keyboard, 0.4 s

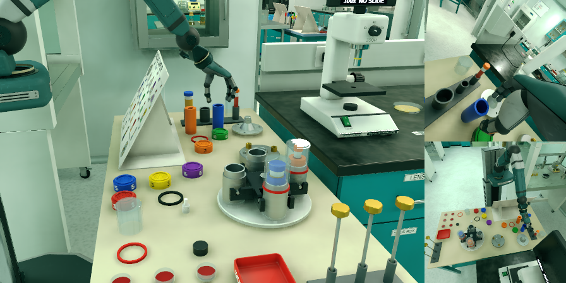R 24 363 1254, 0 100 0, 93 0 36, 54, tips 15 12 124, 21 81 125, 4 81 125. Base. Camera 485, 0 39 92, 100 0 0

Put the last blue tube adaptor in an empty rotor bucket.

> a2 r1 w10 q2
